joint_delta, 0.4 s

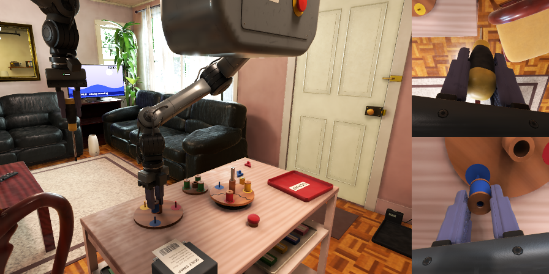R joints 51 4 -103 73 -62 -32 -33, 318 28 887, -1 0 -100, 15 -99 0, 26. L joints 108 43 -118 116 -70 5 149, 430 220 1203, 0 1 -100, 21 98 1, 27. Torso joints 748. Base. Camera -351 436 1330, 70 -67 -27, -69 -72 1

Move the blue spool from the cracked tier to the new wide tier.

R498491500490503501497490 L500500500500500500500491 B500500500
